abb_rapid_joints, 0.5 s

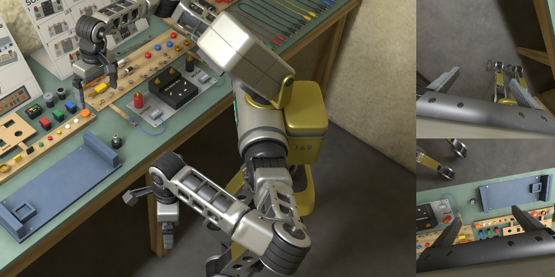R joints 116 25 -94 77 -66 96 -84, 486 -88 1143, 2 12 -99, 66 74 10, 110. L joints 1 115 23 125 -56 93 -139, 293 312 1115, 0 0 -100, 0 -100 0, 110. Torso joints 410. Base. Camera 277 1031 2279, -6 -64 -76, -100 5 4
T_ROB_R: MoveAbsJ [115.5,24.7,-93.5,77.0,-65.6,95.8,-84.0], vmax, fine, tool0;
T_ROB_R: g_MoveTo 110.0;
T_ROB_L: MoveAbsJ [1.2,115.1,22.6,125.4,-56.0,93.0,-138.8], vmax, fine, tool0;
T_ROB_L: g_MoveTo 110.0;
Set_torso [410.2];
Set_base [0.0,0.0,0.0];

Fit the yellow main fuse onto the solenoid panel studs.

T_ROB_R: MoveAbsJ [98.7,42.6,-88.2,73.4,-82.4,94.6,-46.6], vmax, fine, tool0;
T_ROB_L: MoveAbsJ [1.3,115.0,22.5,125.5,-56.0,93.1,-138.7], vmax, fine, tool0;
